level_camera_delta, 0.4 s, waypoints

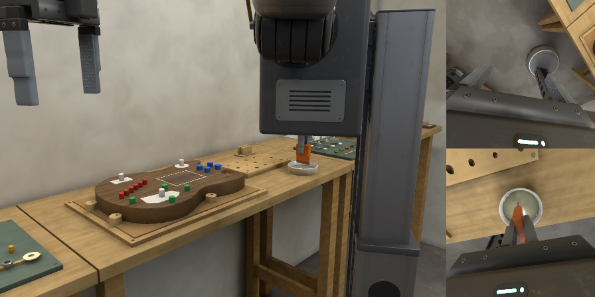R 292 356 1402, 0 100 0, 71 0 71, 15. L -187 39 459, 0 100 0, 23 0 97, 110. Base. Camera 443, 0 24 97, 100 1 0

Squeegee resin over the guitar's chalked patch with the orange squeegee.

R500525500500500500492 L500500500 B500500500
